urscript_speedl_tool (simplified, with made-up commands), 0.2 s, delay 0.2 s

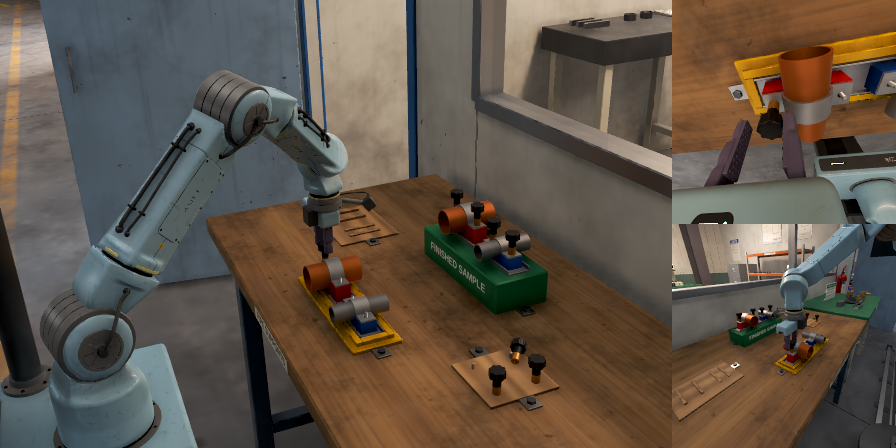R -55 675 1395, 0 100 0, 41 0 -91, 37. Base. Camera 774, -2 41 91, 100 6 0

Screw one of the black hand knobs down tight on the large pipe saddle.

speedl(in_tool([-0.019, -0.008, 0.001, 0.00, 0.00, 1.29]), a=5)
rq_move(191)
set_base([0.000, 0.000, 0.00])
